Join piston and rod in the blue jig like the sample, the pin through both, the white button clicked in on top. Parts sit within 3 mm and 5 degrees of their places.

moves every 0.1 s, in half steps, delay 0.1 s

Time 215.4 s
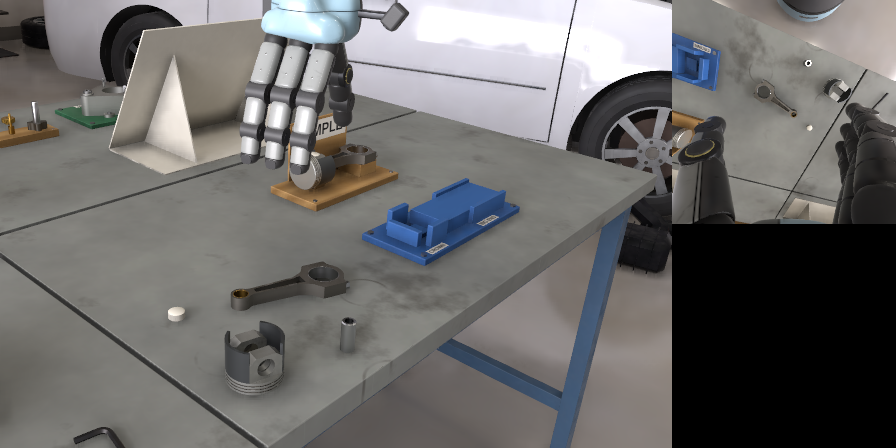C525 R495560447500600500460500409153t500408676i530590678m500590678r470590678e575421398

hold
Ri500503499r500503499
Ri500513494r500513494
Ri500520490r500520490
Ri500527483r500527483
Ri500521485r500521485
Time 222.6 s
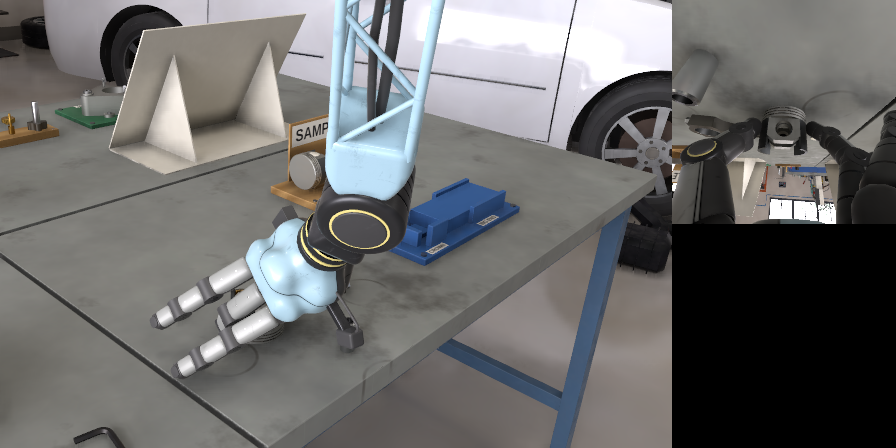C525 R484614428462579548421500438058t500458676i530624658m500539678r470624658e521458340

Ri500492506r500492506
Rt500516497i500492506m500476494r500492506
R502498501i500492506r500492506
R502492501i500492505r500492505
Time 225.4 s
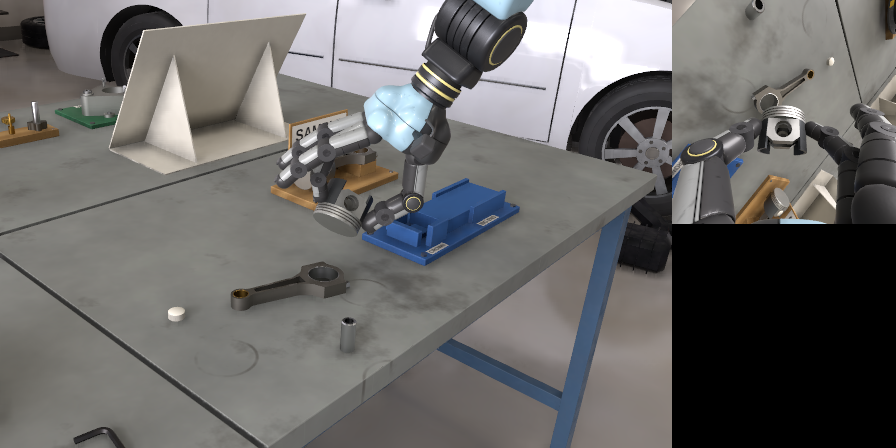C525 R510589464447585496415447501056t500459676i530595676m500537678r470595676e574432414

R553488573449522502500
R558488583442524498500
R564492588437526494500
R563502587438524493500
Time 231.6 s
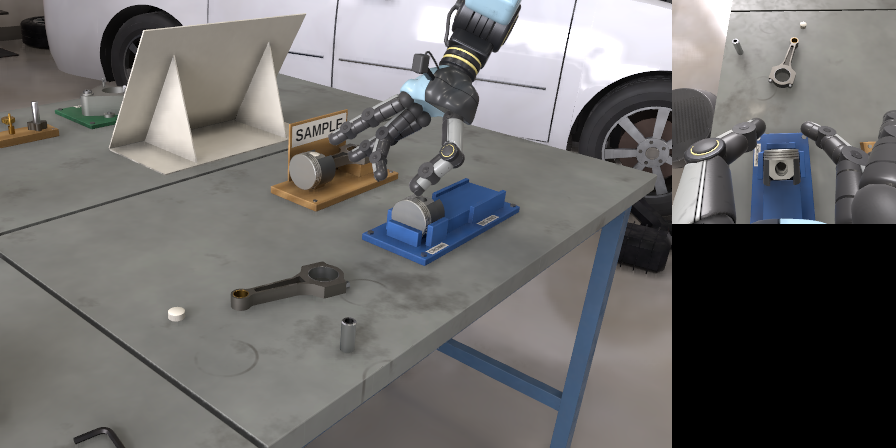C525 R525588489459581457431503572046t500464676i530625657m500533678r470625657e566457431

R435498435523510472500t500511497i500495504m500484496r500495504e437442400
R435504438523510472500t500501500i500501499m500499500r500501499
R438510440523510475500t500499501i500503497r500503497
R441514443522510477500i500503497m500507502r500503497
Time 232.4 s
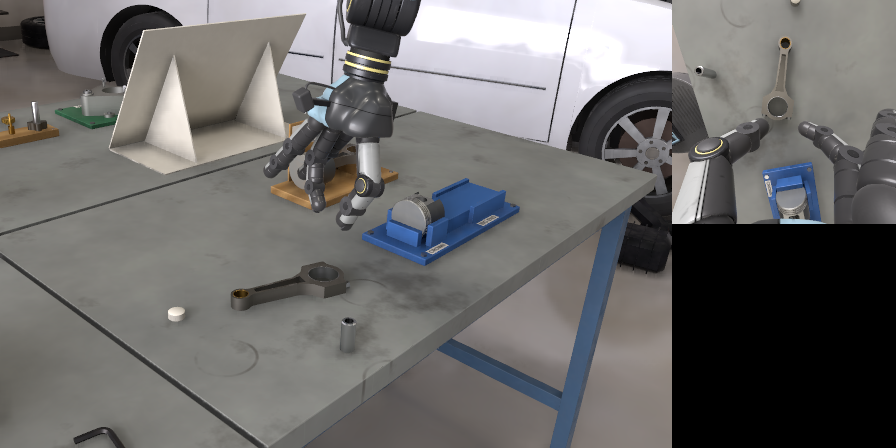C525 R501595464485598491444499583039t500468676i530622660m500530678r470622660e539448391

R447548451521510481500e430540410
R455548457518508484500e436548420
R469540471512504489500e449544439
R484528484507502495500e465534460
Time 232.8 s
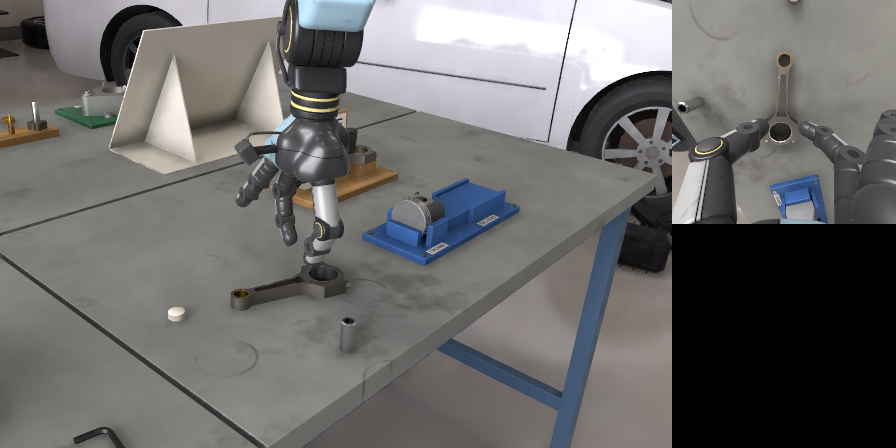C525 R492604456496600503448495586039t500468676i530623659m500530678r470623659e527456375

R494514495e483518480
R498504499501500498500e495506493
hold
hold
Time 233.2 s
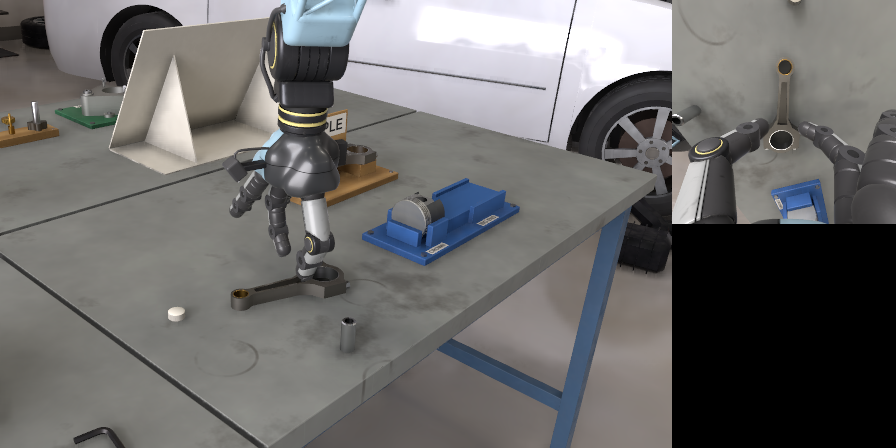C525 R491606455497600505449495586039t500468676i530623659m500530678r470623659e525459373

R501508498t500503500m500498500e494508498
R501516498t500505500m500495500e488518493
R500524500t500505500e482528490
R497528500t500505500m500495500e484528497
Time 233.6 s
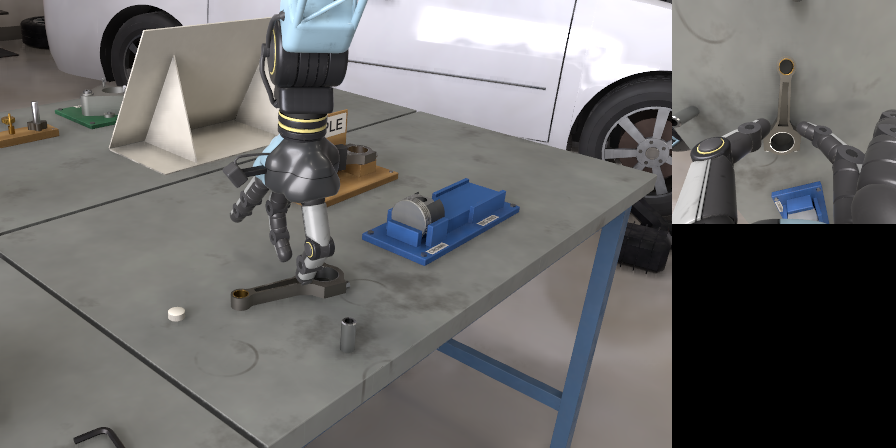C525 R491609455498600505449495586032t500472676i530623659m500526678r470623659e522462371

R500530500t500505500m500495500e489522504
R500526503t500505500m500495500e494518508
R499518502t500505500m500495500
R500512500t500505500m500495500
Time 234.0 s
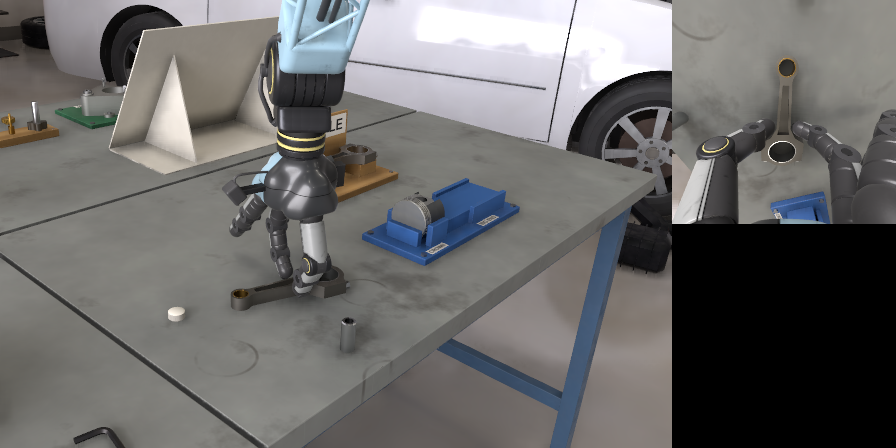C525 R491614455498600505449495586020t500477676i530623659m500520678r470623659e520466372

R500506500t500505500m500495500
Rt500501500m500499500
Rt500507497i500500499m500488495r500500499
Rt500515493i500497503m500476489r500497503
Rt500522490i500493505m500468484r500493505
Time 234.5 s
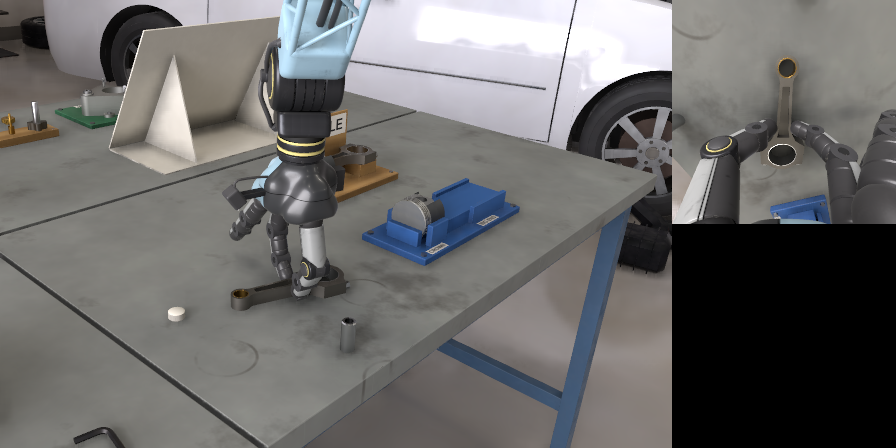C525 R491615455497600505449495586015t500479676i530621660m500518678r470621660e520467373

R500500500i500492506r500492506
R500498500i500492506r500492506
R500494500i500492505r500492505
R502486501i500492505r500492505
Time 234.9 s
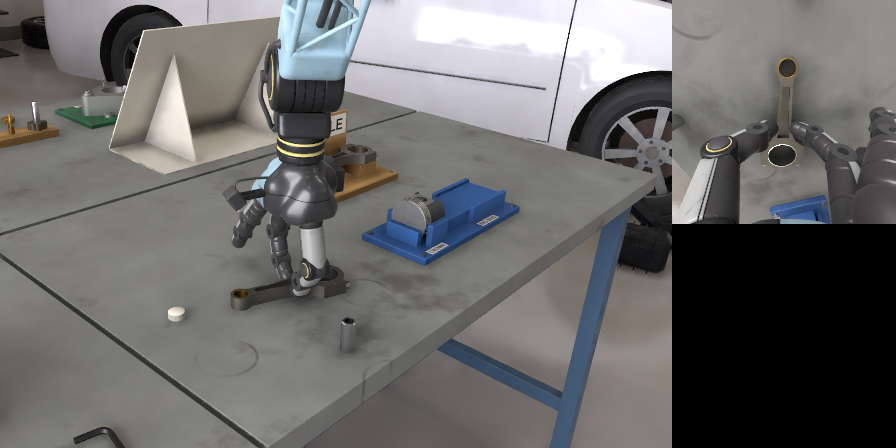C525 R491615455497600505449495586013t500480675i530612667m500517677r470612667e520467373

R506466505i500493504r500493504
R511446509i500492504r500492505
R519420518500498500500
R527404528500496500500i500494503r500495502e534440500
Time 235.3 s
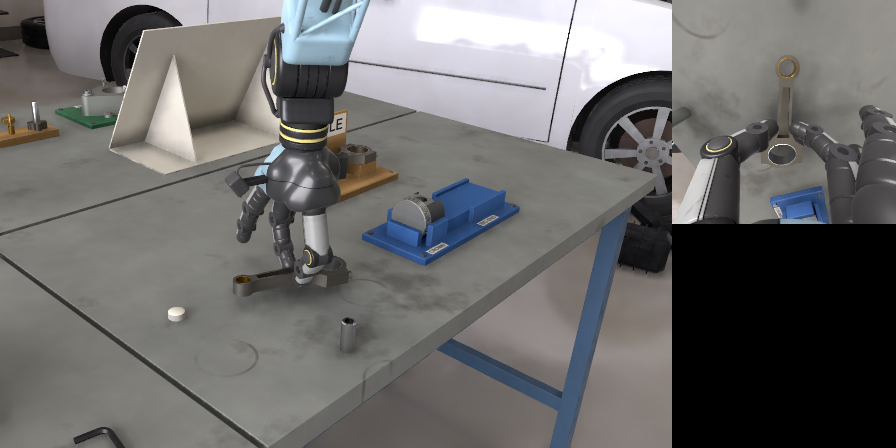C525 R493607457497600505449494586013t500480675i530602673m500517677r470602673e523460371

R540396539500494500500i500494503r500498501e541436511
R551396551498494499500e544440516
R562408560498492499500r500497501e543450526
R571422570498490499500r500498501e543460539
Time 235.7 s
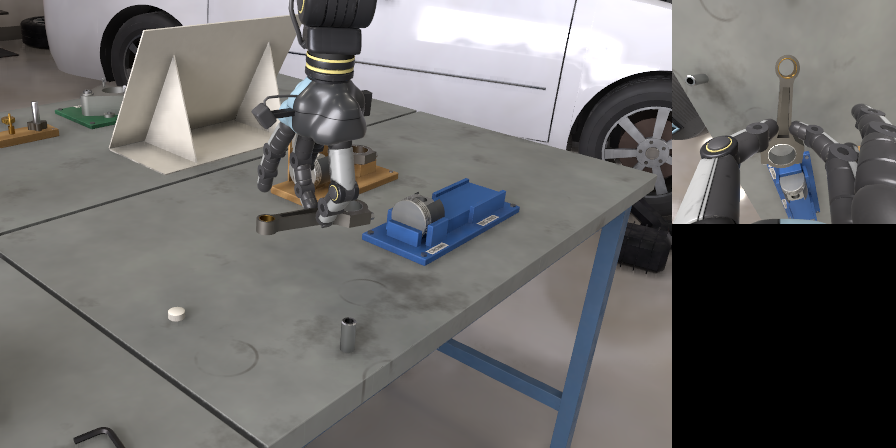C525 R501586466497600505445494583013t500480675i530595676m500517677r470599675e532447374

R582442582500490500500e542472553
R587456589500488500500r500498501e539482562
R592470593501488498500r500499500e539492569
R593476594500488497500e539498575
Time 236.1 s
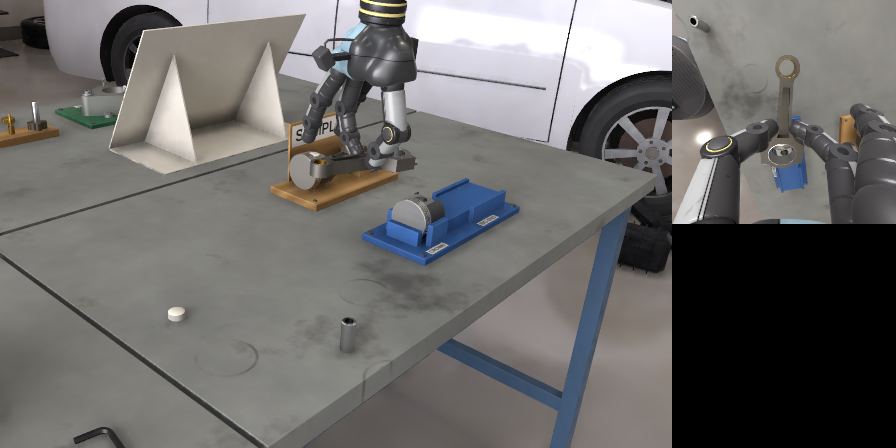C525 R519575483496600504438494578013t500480675i530595676m500517677r470596676e541443387

R595486593501488498500r500499500e539504577
R593496591500488500500e538510579
R589514587500490500500e535522579
R584532584503490500500e532532580
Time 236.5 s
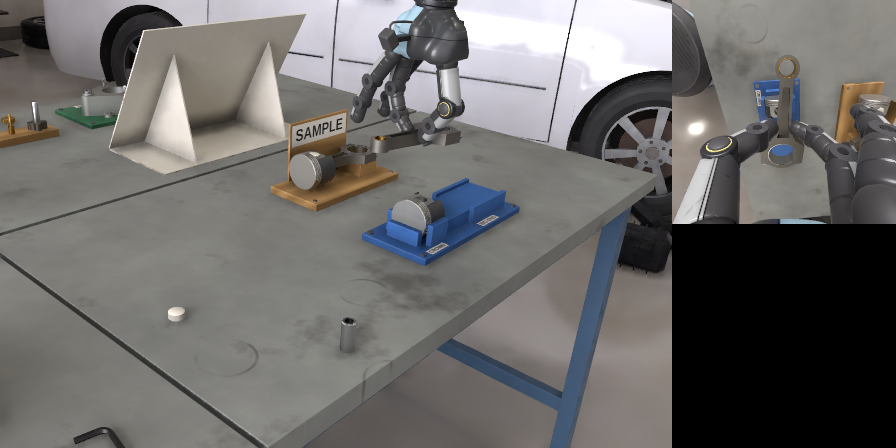C525 R538573503496600503431495572013t500480675i530595676m500517677r470595676e549445404

R574558573503490500500e527544580
R564572564503492500500e522552576
R548586548501494498500e516556568
R536586535500496500500e512556557
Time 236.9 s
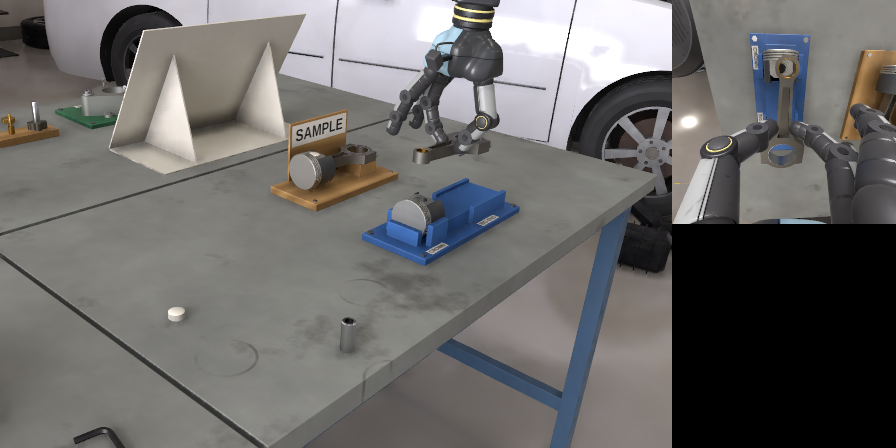C525 R553587518496600503426495568013t500480675i530595676m500517677r470595676e554456421

R523572519502496501500
R515554513
R506532505
R502516501
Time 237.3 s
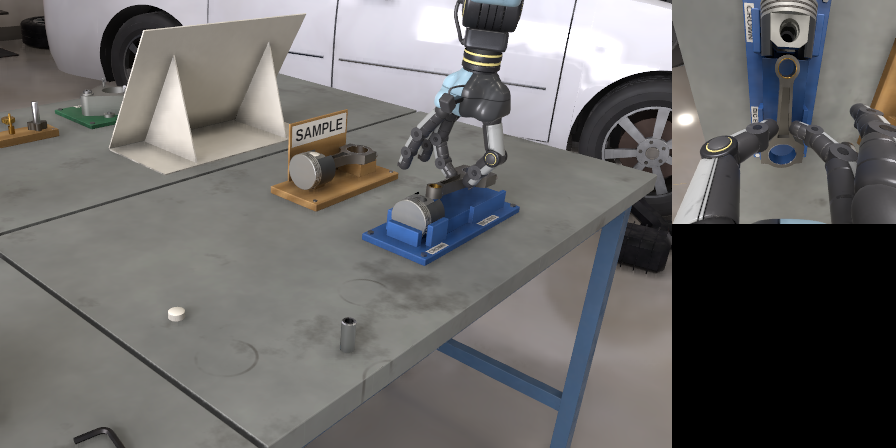C525 R558601523496600503425495566013t500480675i530595676m500517677r470595676e555465427

hold
hold
hold
hold
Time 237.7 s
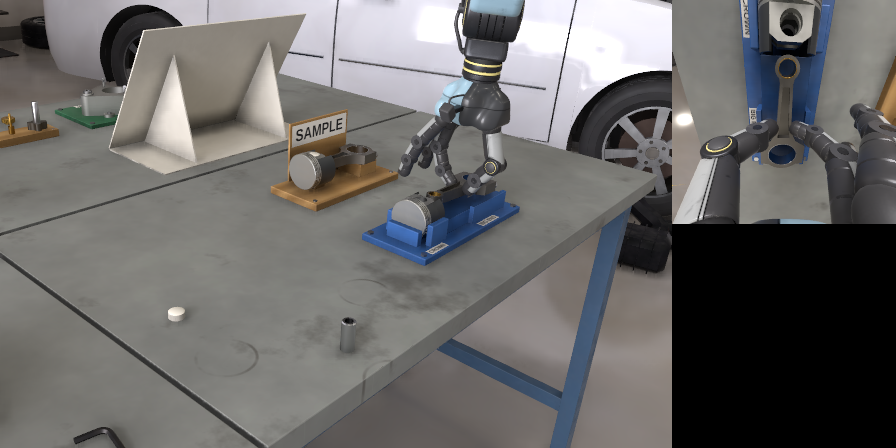C525 R558603523496600504425495566013t500480675i530595676m500517677r470595676e555465428

R498498499501500498500
R497502497503500497500
R497504497504500495500
R498506496504500495500
R497508495
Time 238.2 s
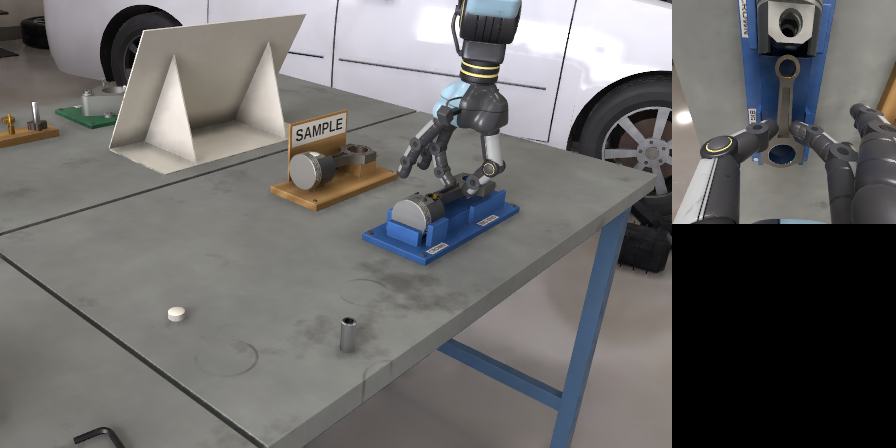C525 R557604523498600505425495566013t500480675i530595676m500517677r470595676e552466426

R497510495501500498500
R497508497
R495502496
R495498493
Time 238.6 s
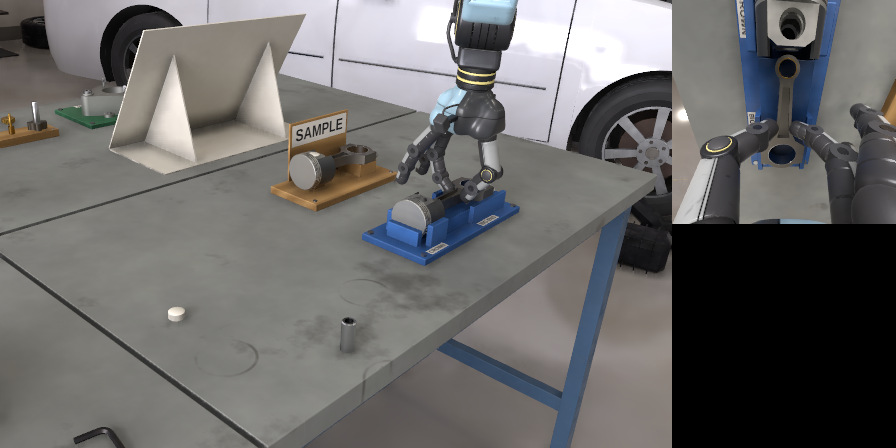C525 R556606522499600506425495566013t500480675i530595676m500517677r470595676e551467426

R494498492
R492498491
R492498491
R491498489
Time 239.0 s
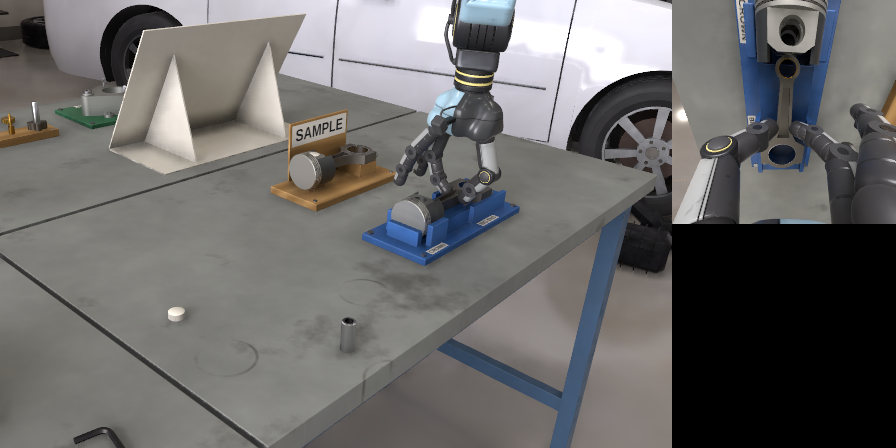C525 R556606521499600506425495566013t500480675i530595676m500517677r470595676e550466424

R487498487
R484500484
R500500500
hold
